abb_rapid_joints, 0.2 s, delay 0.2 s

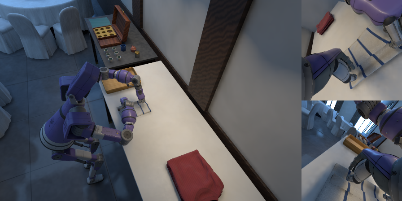R joints 93 24 -77 101 84 -48 -23, 439 118 43, 0 23 -97, 0 97 23, 16, tips 15 30 124, 21 62 126, 4 61 125, -12 62 122. L joints 108 34 -81 73 95 -67 -58, 606 127 45, 15 21 -97, -3 98 21, 16, tips 15 -30 124, 21 -61 126, 4 -62 125, -13 -62 122. Torso joints 381. Base. Camera 198 -1021 1416, 27 61 -75, 93 -37 4
T_ROB_R: MoveAbsJ [93.3,24.2,-77.4,100.7,84.2,-47.7,-23.5], vmax, fine, tool0;
T_ROB_R: g_MoveTo 16.1;
T_ROB_R: Set_thumb [15.0,30.4,124.3];
T_ROB_R: Set_index [20.6,61.6,125.7];
T_ROB_R: Set_middle [4.2,61.4,125.3];
T_ROB_R: Set_ring [-12.4,61.9,121.8];
T_ROB_L: MoveAbsJ [107.9,34.0,-81.4,72.7,95.5,-67.0,-57.5], vmax, fine, tool0;
T_ROB_L: g_MoveTo 16.2;
T_ROB_L: Set_thumb [15.2,-30.4,124.4];
T_ROB_L: Set_index [20.9,-61.4,125.7];
T_ROB_L: Set_middle [4.1,-62.0,125.2];
T_ROB_L: Set_ring [-12.7,-62.1,121.6];
Set_torso [380.9];
Set_base [0.0,0.0,0.0];

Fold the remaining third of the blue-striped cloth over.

T_ROB_R: MoveAbsJ [95.0,25.1,-78.1,101.1,84.0,-50.9,-22.3], vmax, fine, tool0;
T_ROB_R: g_MoveTo 0.0;
T_ROB_R: Set_thumb [16.4,45.7,119.7];
T_ROB_R: Set_index [20.6,52.3,122.8];
T_ROB_R: Set_middle [4.3,56.4,123.6];
T_ROB_R: Set_ring [-12.4,61.4,121.8];
T_ROB_L: MoveAbsJ [105.6,33.8,-79.0,72.8,98.4,-65.4,-59.4], vmax, fine, tool0;
T_ROB_L: g_MoveTo 0.0;
T_ROB_L: Set_thumb [16.6,-47.4,119.5];
T_ROB_L: Set_index [20.4,-52.0,122.7];
T_ROB_L: Set_middle [4.1,-56.9,123.5];
T_ROB_L: Set_ring [-12.7,-61.6,121.6];
Set_base [0.1,0.2,0.0];
